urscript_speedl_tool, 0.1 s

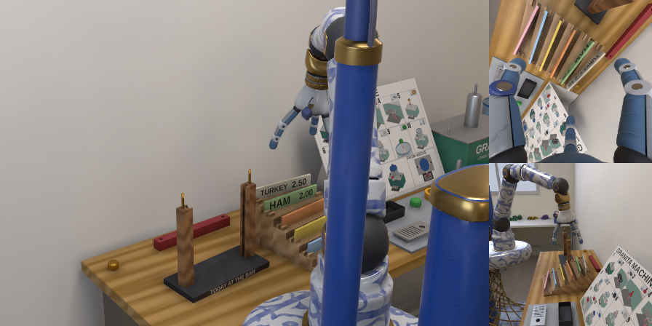R 152 605 1585, -11 99 11, -69 -16 71, 142, tips 0 -80 147, 69 40 147, -69 40 147. Base. Camera 865, 0 38 92, 100 -1 0

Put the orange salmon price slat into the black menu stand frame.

speedl(in_tool([0.000, -0.002, 0.016, 0.00, 0.00, 0.00]), a=5)
rq_move(34)
set_thumb([0.000, 0.014, 0.001])
set_index([-0.025, -0.019, 0.002])
set_middle([0.025, -0.019, 0.002])
set_base([0.000, 0.000, 0.00])
